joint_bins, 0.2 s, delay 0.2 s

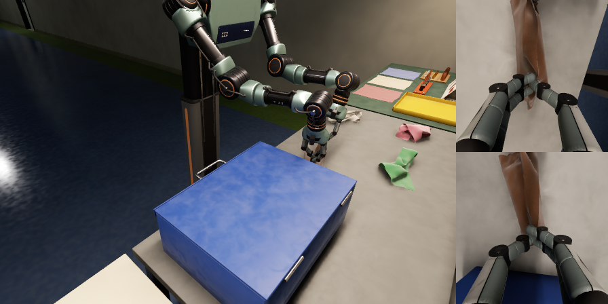R joints 33 -10 61 7 -94 -5, 573 -84 915, -3 28 -96, 98 19 2, 0, tips 0 -1 145, 12 -2 145, -12 7 148. L joints 29 -13 66 7 -99 20, 543 62 921, -9 -30 -95, -97 -20 16, 0, tips 0 6 146, 12 -3 147, -12 -3 148. Torso joints 849. Base. Camera 881 -918 1458, -56 64 -54, 75 66 0

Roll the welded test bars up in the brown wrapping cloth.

128 128 128 128 128 128 0 128 128 128 128 128 128 128 128 128 128 128 128 128 128 128 0 128 128 128 128 128 128 128 128 128 128 128 128 128
